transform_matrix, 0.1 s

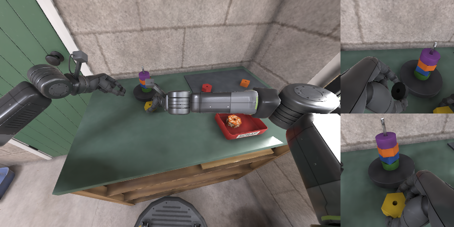R 541 112 28, 9 66 -75, 99 -14 0, 28, tips 15 16 124, 15 74 125, 6 44 67, -10 40 60, -21 40 54. L 563 238 97, 22 -63 -74, -94 -33 0, 18, tips 15 -24 124, 15 -69 125, 6 -45 63, -10 -43 56, -22 -42 51. Base. Head 2 39. Camera 159 5 403, 66 2 -75, 3 -100 0
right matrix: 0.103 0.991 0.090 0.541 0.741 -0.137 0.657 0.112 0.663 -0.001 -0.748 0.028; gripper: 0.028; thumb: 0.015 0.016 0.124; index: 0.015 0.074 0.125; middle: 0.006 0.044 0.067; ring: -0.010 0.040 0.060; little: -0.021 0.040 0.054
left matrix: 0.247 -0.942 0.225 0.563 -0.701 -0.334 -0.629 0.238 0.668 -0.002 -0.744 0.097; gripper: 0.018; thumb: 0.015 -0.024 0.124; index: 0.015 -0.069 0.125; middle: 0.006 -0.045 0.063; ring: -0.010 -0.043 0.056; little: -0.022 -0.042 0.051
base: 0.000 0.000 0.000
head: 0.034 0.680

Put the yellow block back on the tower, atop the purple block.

right matrix: 0.103 0.991 0.090 0.541 0.741 -0.137 0.657 0.112 0.663 -0.001 -0.748 0.040; gripper: 0.014; thumb: 0.015 0.021 0.124; index: 0.016 0.069 0.125; middle: 0.006 0.045 0.066; ring: -0.010 0.041 0.060
left matrix: 0.248 -0.942 0.225 0.563 -0.702 -0.334 -0.629 0.238 0.667 -0.002 -0.745 0.097; gripper: 0.003; thumb: 0.015 -0.035 0.122; index: 0.017 -0.057 0.122; middle: 0.006 -0.044 0.062; ring: -0.011 -0.042 0.056; little: -0.021 -0.042 0.052
